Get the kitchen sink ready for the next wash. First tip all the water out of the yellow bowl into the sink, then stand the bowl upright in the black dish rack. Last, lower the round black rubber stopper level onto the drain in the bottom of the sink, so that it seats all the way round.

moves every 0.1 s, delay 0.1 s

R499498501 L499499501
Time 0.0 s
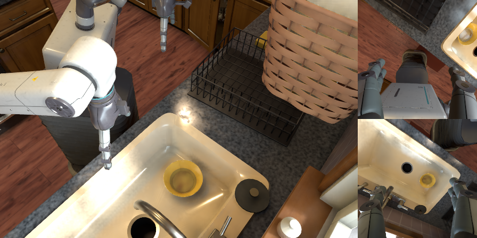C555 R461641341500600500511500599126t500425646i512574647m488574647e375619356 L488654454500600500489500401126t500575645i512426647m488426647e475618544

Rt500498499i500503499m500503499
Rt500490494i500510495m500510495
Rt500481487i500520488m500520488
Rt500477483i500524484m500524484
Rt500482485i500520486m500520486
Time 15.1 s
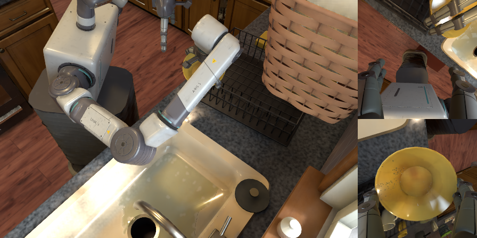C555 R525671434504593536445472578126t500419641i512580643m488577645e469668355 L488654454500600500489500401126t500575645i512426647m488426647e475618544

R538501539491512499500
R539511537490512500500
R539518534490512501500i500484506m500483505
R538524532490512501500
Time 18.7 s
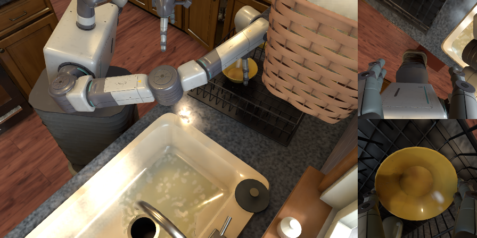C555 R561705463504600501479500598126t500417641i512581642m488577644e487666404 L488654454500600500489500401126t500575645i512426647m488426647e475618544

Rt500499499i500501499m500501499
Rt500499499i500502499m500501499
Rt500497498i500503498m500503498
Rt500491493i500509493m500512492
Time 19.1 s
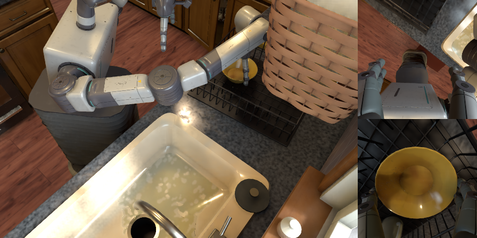C555 R561705463504600501479500598126t500414639i512584640m488580643e487665404 L488654454500600500489500401126t500575645i512426647m488426647e475618544

Rt500488491i500513491m500516490
Ri500510493
Rm500508495
Ri500502499
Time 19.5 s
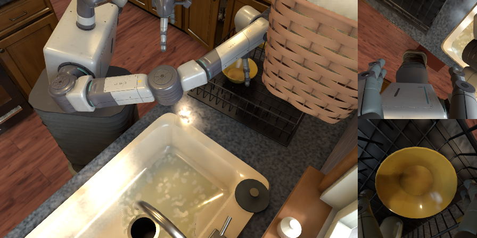C555 R561705463504600501479500598126t500404631i512594634m488594634e487666404 L488654454500600500489500401126t500575645i512426647m488426647e475618544

hold
hold
R498498500t500501501i500499501m500501499
R498490500t500506506i500493505m500495503
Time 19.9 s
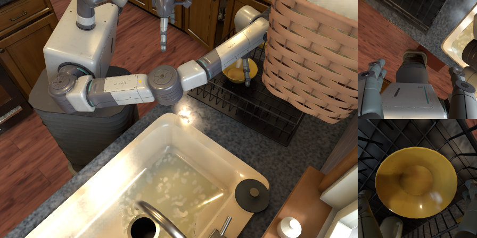C555 R561705463504600501479500598126t500404631i512595633m488596633e487665404 L488654454500600500489500401126t500575645i512426647m488426647e475618544

R497481499t500512509i500488508m500489507
R495471494500501499500t500514510m500489507
R492465487500502498500t500515509i500490506m500490506
R486464474499505496500t500512507i500488507m500489507
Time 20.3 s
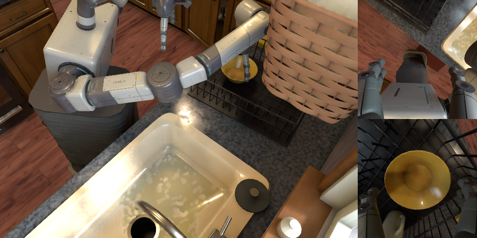C555 R560695461505600501481500598126t500418641i512584641m488585640e486660402 L488654454500600500489500401126t500575645i512426647m488426647e475618544

R481469463498508494500t500510504i500488506m500488507
R478475454498510493500t500508502i500489504m500489505
R476480452498510494500t500506501i500490502m500488503
R476484452497510495500t500503500i500489501m500489501
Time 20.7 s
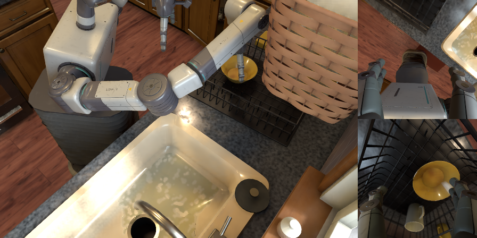C555 R550683440516599496496505600122t500430646i512568647m488569647e480656381 L488654454500600500489500401126t500575645i512426647m488426647e475618544

R476486452496511496500t500502500i500488500m500488500e479489459
R477489451496512497500t500505500i500489500m500489500e475485461
R477492451496512498500t500510500i500489500m500489500e474486464
R479496451497511499500t500510500i500489500m500489500e475494468
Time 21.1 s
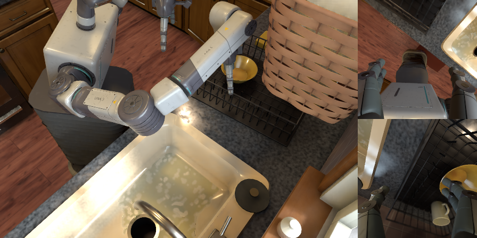C555 R542680421519597488511510599104t500435646i512556647m488557647e469651363 L488654454500600500489500401126t500575645i512426647m488426647e475618544

R481498448497512500500t500509500i500489500m500489500e476499469
R485506447498511500500t500508500i500489500m500489500e478508470
R488505448499511499500t500508500i500489500m500489500e476508471
R491511447500510499500t500509500i500496500m500496500
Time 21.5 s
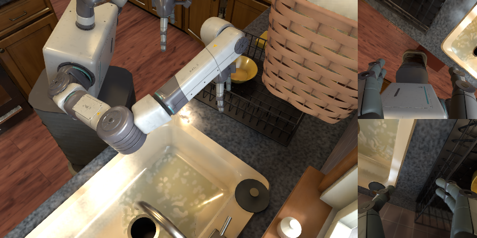C555 R535682399518597483527512596080t500446646i512543647m488544647e458653349 L488654454500600500489500401126t500575645i512426647m488426647e475618544

R495512447501510498500t500509500i500495500m500495500
R500514449501509497500t500510500m500496500
R504515450501509497500t500505500i500500499m500500499
R509516450501509496500i500495499m500495499
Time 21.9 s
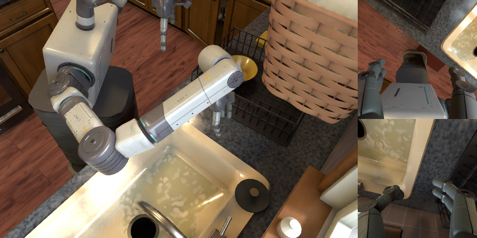C555 R535688376519597482541509591065t500457646i512539647m488539647e448659339 L488654454500600500489500401126t500575645i512426647m488426647e475618544

R514515450501509496500t500501500i500499500m500499500
R517513452501509496500t500502499i500499500
R520513453501509496500t500510499i500494500m500494500e497505497
R524513454501509496500t500501500i500501500m500500501
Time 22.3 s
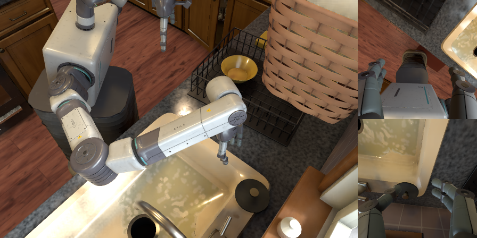C555 R543695355522596482553504585060t500460645i512536646m488537647e444663335 L488654454500600500489500401126t500575645i512426647m488426647e475618545

R526512455501509496500t500501500m500501500
R524513461500508496500
R521513467500506496500
R516511478500504497500
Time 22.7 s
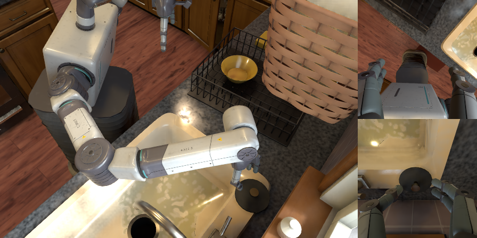C555 R553702337524595480562500578060t500461645i512538646m488538647e447665337 L488654454500600500489500401126t500575645i512426647m488426647e475618545

R510509488500503498500
R504504497
hold
hold
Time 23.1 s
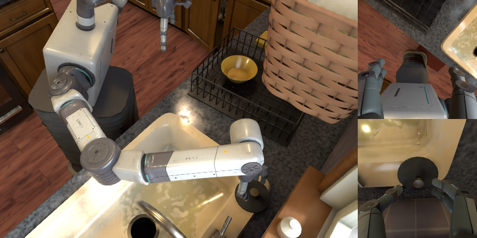C555 R556705333525595480564499576060t500461645i512538646m488538647e449666337 L488654454500600500489500401126t500575645i512426647m488426647e475618545

hold
hold
hold
R499498502
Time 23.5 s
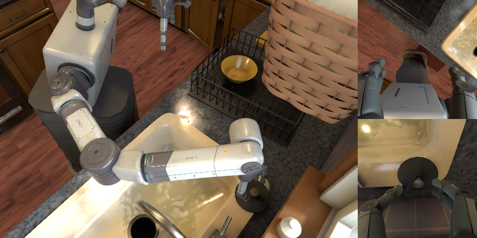C555 R556705333525595480564499576060t500461645i512538646m488538647e449666337 L488654454500600500489500401126t500575645i512426647m488426647e475618545

R499498503
hold
hold
hold
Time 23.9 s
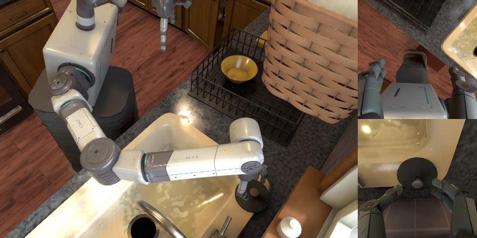C555 R556705334525595480564499576060t500461645i512538646m488538647e449666337 L488654454500600500489500401126t500575645i512426647m488426647e475618545

R501505500t500505500i500495500m500495500
R502512498499500500500
R503514497t500505500i500495500m500495500
R503511498t500505500i500495500m500495500
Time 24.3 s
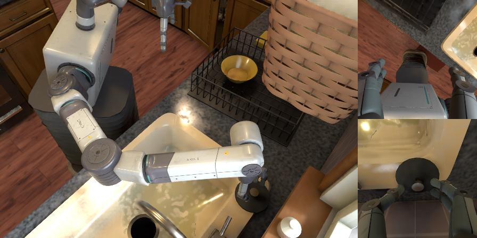C555 R557709333525594479564500576052t500465645i512534646m488534647e449668338 L488654454500600500489500401126t500575645i512426647m488426647e475618545

R501506500t500505500i500495500m500495500
Rt500505500i500495500m500495500
Rt500505500i500495500m500495500
Rt500505500i500495500m500495500
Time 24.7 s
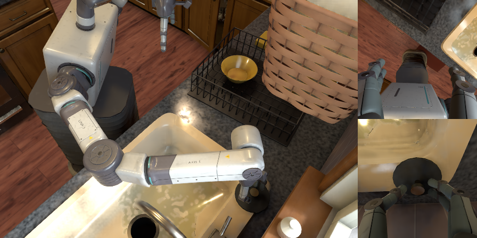C555 R558711332525594479564500576040t500471645i512528646m488528647e450668338 L488654454500600500489500401126t500575645i512426647m488426647e475618545

Rt500505500i500495500m500495500
Rt500505500i500495500m500495500
Rt500505500i500495500m500495500
Rt500505500i500495500m500495500
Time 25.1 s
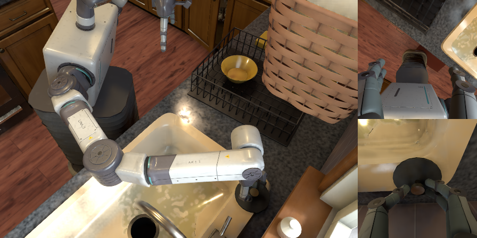C555 R558711332525594479564500576028t500477645i512522646m488523647e450668338 L488654454500600500489500401126t500575645i512426647m488426647e475618545

Rt500505500i500495500m500495500
Rt500505500i500495500m500495500
Rt500500499i500499500m500495500
Rt500504499i500497499m500497499
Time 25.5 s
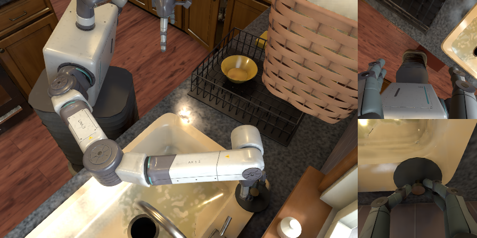C555 R558711332525594479564500576022t500480646i512519647m488519647e450668338 L488654454500600500489500401126t500575645i512426647m488426647e475618545

Rt500508497i500495498m500495498
Rt500513496i500492497m500493497
Rt500511496
Rt500511496i500492497m500492497
